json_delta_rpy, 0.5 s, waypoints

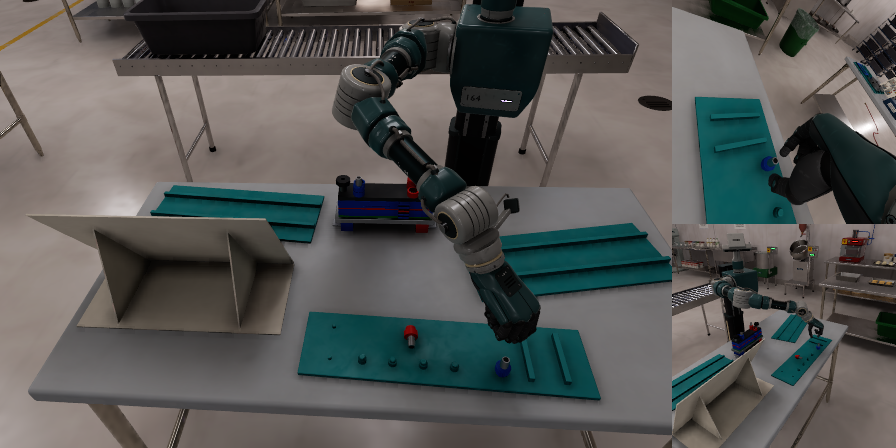R 665 94 102, -1 0 -100, 54 84 -1, 14, tips 15 26 124, 15 68 125, 6 44 74, -10 40 66, -22 40 59. Base. Camera 1182 -19 751, -71 -24 -66, -29 96 -4

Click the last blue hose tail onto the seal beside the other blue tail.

{"arm": {"position": {"x": 24.5, "y": 13.5, "z": -23.2}, "rotation": {"roll": -0.5, "pitch": -0.6, "yaw": -5.2}, "thumb": {"thumb_x": 0.1, "thumb_y": -0.1, "thumb_z": 0.0}, "index": {"index_x": -0.2, "index_y": -0.2, "index_z": 0.0}, "middle": {"middle_x": -0.1, "middle_y": -0.6, "middle_z": -0.1}, "ring": {"ring_x": 0.0, "ring_y": 0.1, "ring_z": -0.3}, "little": {"little_x": 0.2, "little_y": 0.0, "little_z": -0.3}}}
